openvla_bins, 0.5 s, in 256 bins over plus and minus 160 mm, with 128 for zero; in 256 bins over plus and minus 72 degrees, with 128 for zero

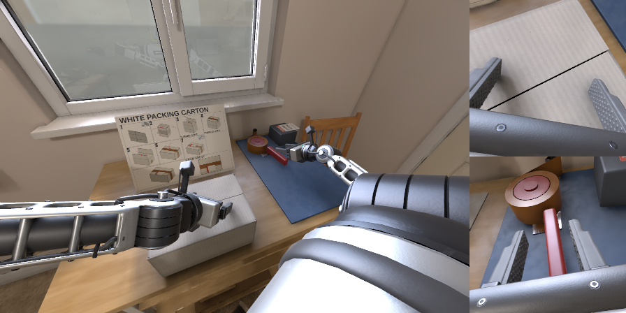R 220 -38 711, -46 -16 87, 86 -31 40, 48. L -67 124 436, 22 13 97, 95 19 -24, 100. Base. Head -42 38. Camera 506, 0 -79 -62

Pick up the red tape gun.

117 152 171 128 128 128 111 128 128 128 128 128 128 233 128 128 128 128 128
